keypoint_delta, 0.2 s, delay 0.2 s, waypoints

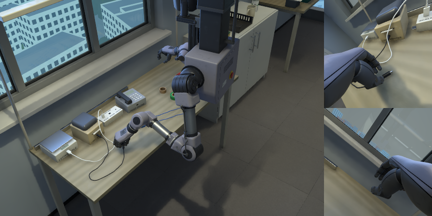R -46 1141 1980, -42 87 26, -74 -50 45, 28, tips 15 25 124, 22 68 126, 5 68 125, -11 40 66, -27 38 60. L -275 1303 1328, -4 100 7, 99 3 16, 17, tips 15 -32 124, 22 -64 125, 5 -64 125, -11 -41 66, -27 -38 59. Base. Camera 1339, -3 62 78, 100 4 0

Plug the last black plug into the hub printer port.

R500500500503502497496498502t500500500i500500500m500500500r500500500l500499500 L499518504506500501498500499t500502501i500500500m500500501r500501500l500500499 B500500500
